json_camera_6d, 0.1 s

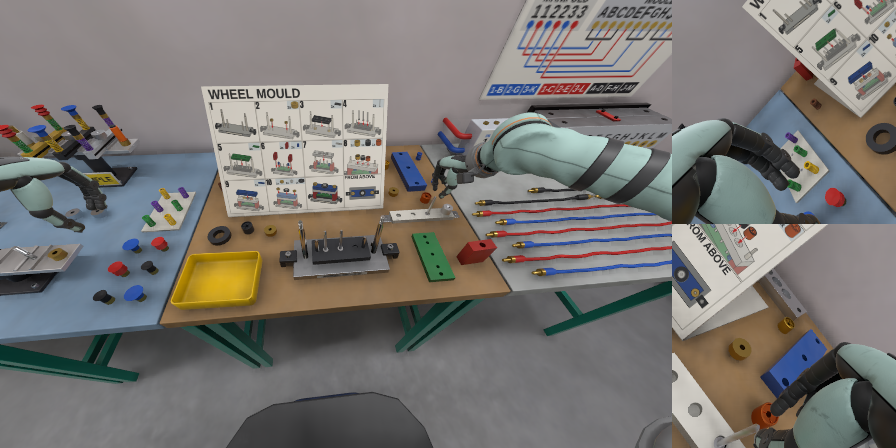R 249 -80 544, -3 64 77, -26 -74 61, 6, tips 12 26 104, 13 53 106, 5 37 62. L -368 -15 329, -2 64 76, 10 76 -64, 30, tips 13 -18 105, 20 -60 105, 6 -61 106. Base. Head -6 39. Camera 1303, 2 -64 -77
{"right": {"position": [0.249, -0.080, 0.544], "rotation": [-0.964, 0.185, -0.190, -0.264, -0.744, 0.614], "gripper": 0.006, "thumb": [0.012, 0.026, 0.104], "index": [0.013, 0.053, 0.106], "middle": [0.005, 0.037, 0.062]}, "left": {"position": [-0.368, -0.015, 0.329], "rotation": [0.995, -0.062, 0.079, 0.098, 0.763, -0.639], "gripper": 0.030, "thumb": [0.013, -0.018, 0.105], "index": [0.020, -0.060, 0.105], "middle": [0.006, -0.061, 0.106]}, "base": [0.000, 0.000, 0.000], "head": [-0.101, 0.676]}

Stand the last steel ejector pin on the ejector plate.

{"right": {"position": [0.248, -0.081, 0.543], "rotation": [-0.964, 0.185, -0.190, -0.263, -0.744, 0.614], "gripper": 0.006, "thumb": [0.012, 0.026, 0.104], "index": [0.012, 0.052, 0.106], "middle": [0.005, 0.037, 0.062]}, "left": {"position": [-0.368, -0.015, 0.328], "rotation": [0.995, -0.062, 0.078, 0.098, 0.763, -0.639], "gripper": 0.030, "thumb": [0.013, -0.018, 0.105], "index": [0.020, -0.059, 0.105], "middle": [0.006, -0.060, 0.106]}, "base": [0.000, 0.000, 0.000], "head": [-0.099, 0.676]}
